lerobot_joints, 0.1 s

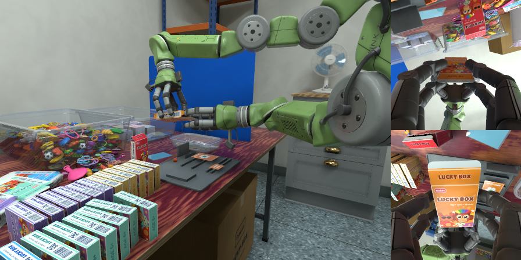R joints -15 41 34 17 147 139 -131, 562 16 162, -36 24 -90, 6 -96 -28, 59, tips 18 -38 146, 18 37 146, -18 37 146, -18 -37 147. L joints -53 -31 33 85 -63 -69 -1, 488 16 151, 98 10 -14, -6 95 29, 26, tips 19 21 146, 18 -21 147, -18 -24 147, -18 24 147. Torso joints 660. Base. Camera 98 622 269, 52 -83 -20, -85 -53 1
{"right_j1.pos": -15.0, "right_j2.pos": 41.4, "right_j3.pos": 34.1, "right_j4.pos": 17.1, "right_j5.pos": 146.7, "right_j6.pos": 139.5, "right_j7.pos": -131.1, "right_grip.pos": 46, "right_thumb_x.pos": 18.2, "right_thumb_y.pos": -37.7, "right_thumb_z.pos": 146.4, "right_index_x.pos": 18.4, "right_index_y.pos": 36.8, "right_index_z.pos": 146.3, "right_middle_x.pos": -18.4, "right_middle_y.pos": 37.1, "right_middle_z.pos": 146.4, "right_ring_x.pos": -18.4, "right_ring_y.pos": -37.3, "right_ring_z.pos": 146.6, "left_j1.pos": -52.5, "left_j2.pos": -30.8, "left_j3.pos": 33.4, "left_j4.pos": 85.2, "left_j5.pos": -63.0, "left_j6.pos": -68.7, "left_j7.pos": -0.7, "left_grip.pos": 21, "left_thumb_x.pos": 18.8, "left_thumb_y.pos": 21.4, "left_thumb_z.pos": 146.5, "left_index_x.pos": 18.4, "left_index_y.pos": -20.9, "left_index_z.pos": 146.5, "left_middle_x.pos": -18.4, "left_middle_y.pos": -23.5, "left_middle_z.pos": 147.4, "left_ring_x.pos": -18.4, "left_ring_y.pos": 24.0, "left_ring_z.pos": 147.4, "t1.pos": 660.1, "forward.pos": 0.0, "left.pos": 0.0, "turn_left.pos": 0.0}

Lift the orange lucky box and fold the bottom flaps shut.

{"right_j1.pos": -15.0, "right_j2.pos": 41.4, "right_j3.pos": 34.0, "right_j4.pos": 17.1, "right_j5.pos": 146.7, "right_j6.pos": 139.4, "right_j7.pos": -131.1, "right_grip.pos": 35, "right_thumb_x.pos": 18.2, "right_thumb_y.pos": -34.0, "right_thumb_z.pos": 146.0, "right_index_x.pos": 18.4, "right_index_y.pos": 31.8, "right_index_z.pos": 145.8, "right_middle_x.pos": -18.4, "right_middle_y.pos": 31.2, "right_middle_z.pos": 145.8, "right_ring_x.pos": -18.4, "right_ring_y.pos": -31.7, "right_ring_z.pos": 146.0, "left_j1.pos": -53.7, "left_j2.pos": -31.8, "left_j3.pos": 36.1, "left_j4.pos": 87.7, "left_j5.pos": -59.9, "left_j6.pos": -70.9, "left_j7.pos": -4.5, "left_grip.pos": 21, "left_thumb_x.pos": 18.8, "left_thumb_y.pos": 21.5, "left_thumb_z.pos": 146.5, "left_index_x.pos": 18.4, "left_index_y.pos": -21.0, "left_index_z.pos": 146.7, "left_middle_x.pos": -18.4, "left_middle_y.pos": -21.4, "left_middle_z.pos": 146.8, "left_ring_x.pos": -18.4, "left_ring_y.pos": 21.7, "left_ring_z.pos": 146.9, "t1.pos": 660.1, "forward.pos": -0.1, "left.pos": 0.0, "turn_left.pos": 0.0}
